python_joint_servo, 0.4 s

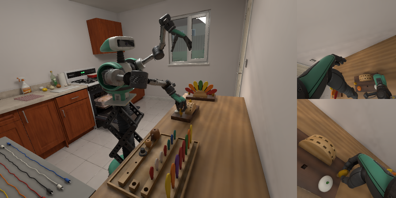R joints 96 36 -110 111 47 -79 104, 492 -98 965, 2 -2 -100, 95 -32 2, 14, tips 16 31 124, 23 61 125, 6 59 125, -10 43 56, -22 42 51. L joints 114 3 -57 67 61 -112 54, 491 -40 1393, 0 0 -100, -100 0 0, 96, tips 15 12 123, 21 -106 124, 4 -106 125, -13 -107 122, -28 -104 102. Torso joints 332. Base. Camera 512 -1071 1402, -25 91 -33, 97 23 -8
right.servo_j([1.671, 0.623, -1.914, 1.933, 0.823, -1.386, 1.809])
right.gripper.move(0.014)
right.move_thumb(0.016, 0.031, 0.124)
right.move_index(0.023, 0.061, 0.125)
right.move_middle(0.006, 0.059, 0.125)
right.move_ring(-0.010, 0.043, 0.056)
right.move_little(-0.022, 0.042, 0.051)
left.servo_j([1.994, 0.046, -0.987, 1.164, 1.069, -1.954, 0.940])
left.gripper.move(0.096)
left.move_thumb(0.015, 0.012, 0.123)
left.move_index(0.021, -0.106, 0.124)
left.move_middle(0.004, -0.106, 0.125)
left.move_ring(-0.013, -0.107, 0.122)
left.move_little(-0.028, -0.104, 0.102)
torso.move(0.332)
base.move(0.000, 0.000, 0.000)

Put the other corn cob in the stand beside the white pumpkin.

right.servo_j([1.653, 0.620, -1.921, 1.925, 0.803, -1.377, 1.819])
right.gripper.move(0.000)
right.move_thumb(0.017, 0.048, 0.119)
right.move_index(0.022, 0.050, 0.122)
right.move_middle(0.006, 0.052, 0.122)
right.move_little(-0.021, 0.041, 0.051)
